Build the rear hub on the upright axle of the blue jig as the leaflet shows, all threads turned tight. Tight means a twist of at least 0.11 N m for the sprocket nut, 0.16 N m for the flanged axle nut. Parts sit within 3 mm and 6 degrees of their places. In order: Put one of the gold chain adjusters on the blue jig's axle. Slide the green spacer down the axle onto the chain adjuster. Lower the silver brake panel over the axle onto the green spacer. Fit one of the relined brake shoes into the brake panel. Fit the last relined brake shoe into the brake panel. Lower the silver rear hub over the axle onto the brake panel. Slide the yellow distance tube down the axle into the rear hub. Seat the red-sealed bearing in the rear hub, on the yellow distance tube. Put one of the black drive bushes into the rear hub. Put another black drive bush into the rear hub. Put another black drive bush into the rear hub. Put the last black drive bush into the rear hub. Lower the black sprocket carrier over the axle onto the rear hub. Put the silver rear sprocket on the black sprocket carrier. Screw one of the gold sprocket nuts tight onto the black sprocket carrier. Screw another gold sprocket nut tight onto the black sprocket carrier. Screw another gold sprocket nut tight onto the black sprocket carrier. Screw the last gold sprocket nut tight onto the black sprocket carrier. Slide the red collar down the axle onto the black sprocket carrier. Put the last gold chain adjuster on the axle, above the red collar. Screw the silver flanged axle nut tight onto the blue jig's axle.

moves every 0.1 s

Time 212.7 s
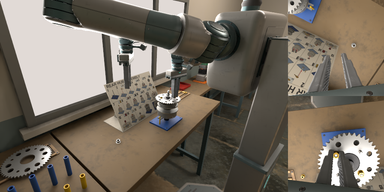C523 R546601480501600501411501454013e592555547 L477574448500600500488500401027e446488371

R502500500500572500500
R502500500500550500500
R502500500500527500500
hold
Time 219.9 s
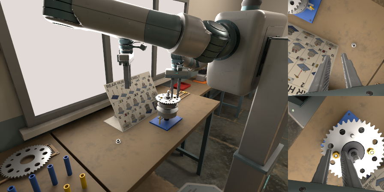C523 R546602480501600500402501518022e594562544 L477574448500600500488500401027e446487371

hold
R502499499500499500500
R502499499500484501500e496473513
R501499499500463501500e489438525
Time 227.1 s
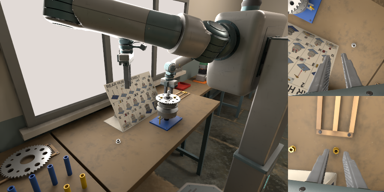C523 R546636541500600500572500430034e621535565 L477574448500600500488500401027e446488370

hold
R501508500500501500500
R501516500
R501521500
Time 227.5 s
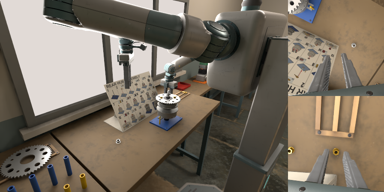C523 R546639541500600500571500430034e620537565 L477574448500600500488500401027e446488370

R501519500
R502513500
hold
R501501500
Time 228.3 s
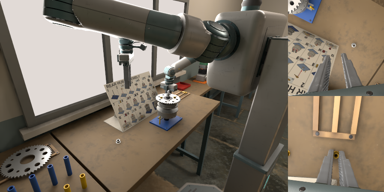C523 R546644541500600500571500430013e620540564 L477574448500600500488500401027e446488370

hold
hold
R501499500
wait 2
R501489498500494500500e497490502
R500477495500486500500
R498464489500469500500
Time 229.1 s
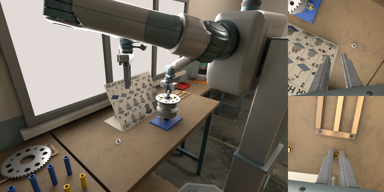C523 R546640540500600501577501436013e619538564 L477574448500600500488500401027e446488370

R498457481500453500500
R497454476500441500500
R496453472500437500500
R496453470500435499500e482462500
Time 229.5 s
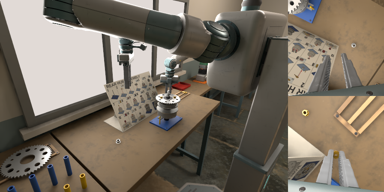C523 R544625532499600501600501495013e617527566 L477574448500600500488500401027e446488370

R495454468500435499500e479461498
R495456467500435499500
R495460465499435499500
R495463464499435499500
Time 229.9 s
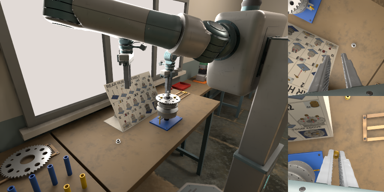C523 R542611522500600500577500564013e610515565 L477574448500600500488500401027e446488370

R495466464499435500500
R495469462500435500500e475475490
R494471460500435500500e471476487
R493473457500435500500e466478483
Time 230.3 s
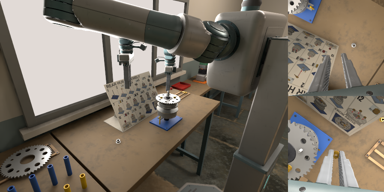C523 R540601509500600500514500599013e602507562 L477574448500600500488500401027e446488370

R493476454500436500500e467482483
R492479454500439500500e466485481
R494482456500445500500
R495486465500459500500
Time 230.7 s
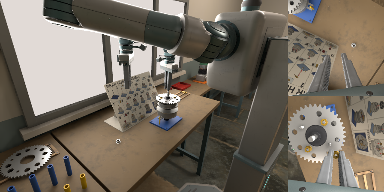C523 R536594494500600500449500586013e591501556 L477574448500600500488500401027e446488370

R497491475499474500500
R499495486499487500500
hold
hold
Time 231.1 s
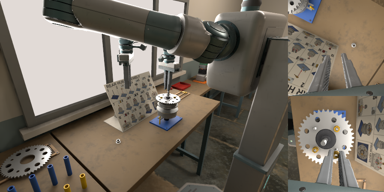C523 R535593490500600499436501576013e586500553 L477574448500600500488500401027e446488371

hold
hold
R501507500
R502515500
R502519500
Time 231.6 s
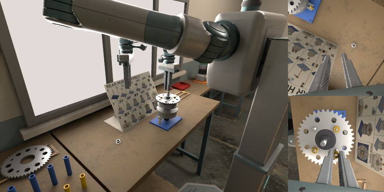C523 R535595490500600499435501576013e586501553 L477574448500600500488500401027e446488370

R502517500
R501514501
R502512500
R502508500
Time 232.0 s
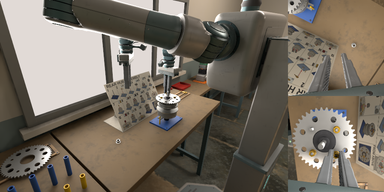C523 R535600490500600499436501576013e585505553 L477574448500600500488500401027e446488371

hold
hold
R501500499500524500500
R501500499500547500500e500505500
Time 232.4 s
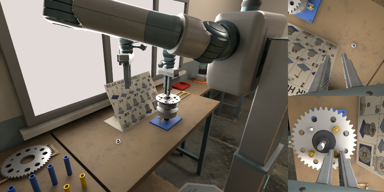C523 R535601490500600500439501579013e585506553 L477574448500600500488500401027e446488370

R501501499500566500500 Le500498503
R501501500500572500500
R501501500500575500500
R501501500500575500500
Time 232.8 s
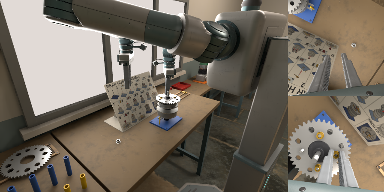C523 R535601490500600500510500599013e585508553 L477574448500600500488500401027e447487371

R501501499500576501500
R501501499500575501500e502510502
R501501499500575501500
R501501499500575500500
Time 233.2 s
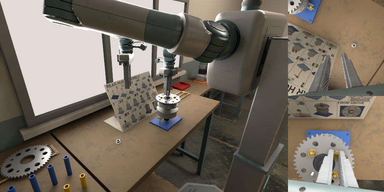C523 R535601490500600500581500558013e586511554 L477574448500600500488500401027e446487371

R501501499500576500500
R501501499500576500500
R501501499500575501500e502512501
R501501500500575501500
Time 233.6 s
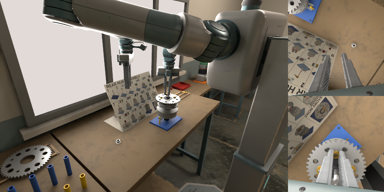C523 R535601490500600501598500478013e587515554 L477574448500600500488500401027e446487371

R501501500500575501500
R500501500500576501500
R500501499500576501500e502514500
R500501499500576501500
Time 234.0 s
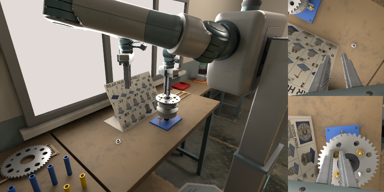C523 R535601490500600501548500412013e587519554 L477574448500600500488500401027e447487371

R501501500500575501500
R501501500500575501500e503514500
R501501500500575501500
R500501499500575500500
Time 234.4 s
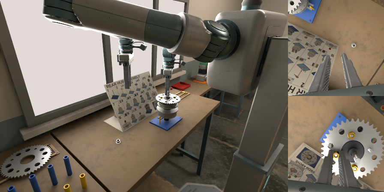C523 R535601490501600500467501406013e588523555 L477574448500600500488500401027e446487371

R500501499500575500500
R500501499500575500500e502515499
R501501499500576501500
R501501499500576501500
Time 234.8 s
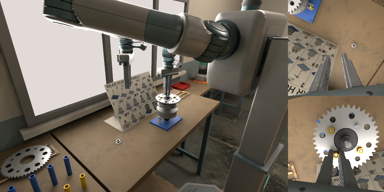C523 R535601490501600500408501462013e589528554 L477574448500600500488500401027e446487371

R501501500500575500500
R501501500500558500500
R501501500500536500500
hold
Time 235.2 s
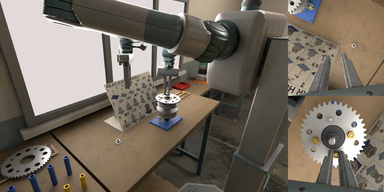C523 R535601490501600500404501529013e590532554 L477574448500600500488500401027e447487371

hold
hold
hold
R501500499500500500510
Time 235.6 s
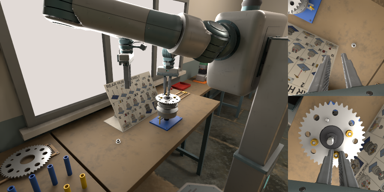C523 R535601490501600500406501534013e590533554 L477574448500600500488500401027e447487371

R501500499500500500509
hold
R501499500
R502499500500493501500
